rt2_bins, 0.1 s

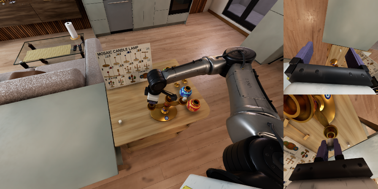R 398 -296 220, 0 0 -100, -58 82 0, 19. L 420 310 445, 0 0 -100, 93 -36 0, 94. Base. Camera 212 -46 752, 40 -36 -84, -66 -75 0

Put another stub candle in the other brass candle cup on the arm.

0 128 128 123 128 128 128 255 128 128 128 128 128 128 0 128 128 128
